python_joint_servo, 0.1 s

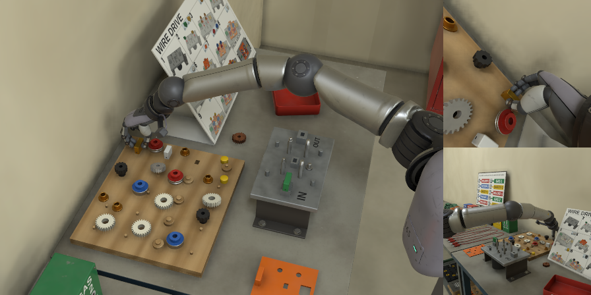R joints 104 47 44 48 -72 -36 22, 645 -440 40, 0 0 -100, 93 -37 0, 16, tips 13 27 104, 20 56 105, 5 56 105, -9 34 55. Torso joints 693. Base. Camera 543 645 1075, -7 -71 -70, -100 9 1
arm.servo_j([1.819, 0.825, 0.772, 0.845, -1.256, -0.632, 0.390])
arm.gripper.move(0.016)
arm.move_thumb(0.013, 0.027, 0.104)
arm.move_index(0.020, 0.056, 0.105)
arm.move_middle(0.005, 0.056, 0.105)
arm.move_ring(-0.009, 0.034, 0.055)
torso.move(0.693)
base.move(0.000, 0.000, 0.000)

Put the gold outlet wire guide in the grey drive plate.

arm.servo_j([1.814, 0.825, 0.769, 0.847, -1.256, -0.623, 0.393])
arm.gripper.move(0.012)
arm.move_thumb(0.013, 0.027, 0.103)
arm.move_index(0.020, 0.055, 0.105)
arm.move_middle(0.005, 0.054, 0.105)
arm.move_ring(-0.008, 0.034, 0.056)
